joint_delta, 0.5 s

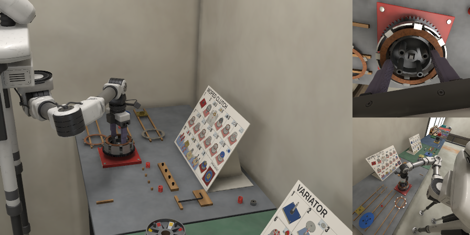R joints 80 98 -82 140 -80 90 38, 547 -51 91, 0 -1 -100, 37 -93 1, 68. Torso joints 640. Base. Camera 270 -1681 903, 28 87 -40, 95 -30 3

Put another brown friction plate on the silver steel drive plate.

R500497491502491496501503
